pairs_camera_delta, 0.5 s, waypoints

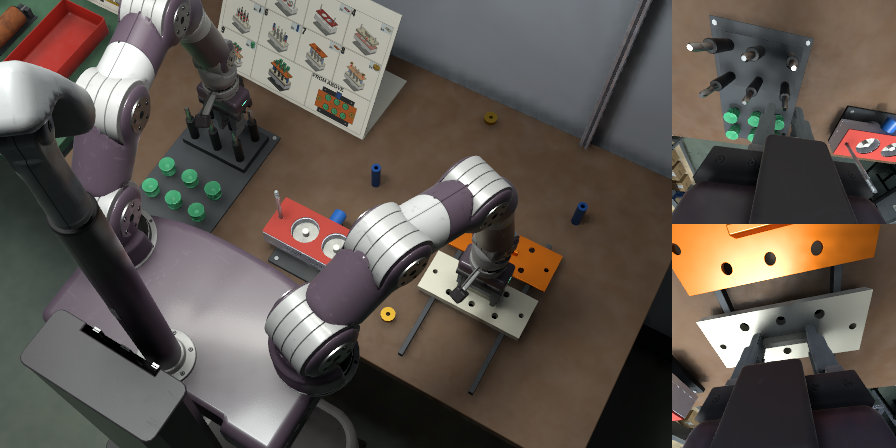R 280 129 1644, 2 47 88, 86 45 -26, 60. L -214 -203 1716, 3 46 89, 86 44 -26, 25. Base. Camera 1573, -3 -46 -89

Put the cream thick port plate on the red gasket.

R: position x=-104 y=-103 z=-128 rotation rx=+0.1 ry=+0.4 rz=-0.2 grip=-10 | L: position x=-1 y=+0 z=+0 rotation rx=+0.0 ry=+0.1 rz=+0.0 | base forward=+0 left=+0 turn_left=+0.0
